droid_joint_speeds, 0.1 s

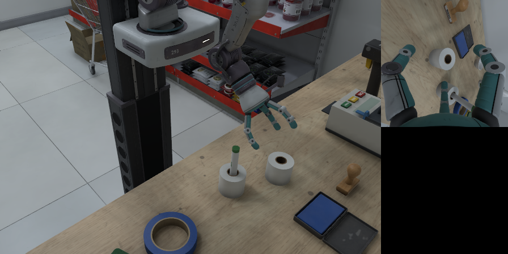R joints -6 64 138 -70 60, 453 45 106, 74 8 -67, 43 -82 38, 106, tips 0 -60 123, 51 30 123, -51 30 123. Torso joints 828. Camera 804 -549 627, -59 53 -61, 66 75 0

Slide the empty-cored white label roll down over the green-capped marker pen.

[0.20, 0.13, -0.33, 0.03, 0.01, 0.11, 0.000, 0.000, 0.000, 0.000, 0.000, 0.000, 0.000, 0.000, 0.000, 0.000]
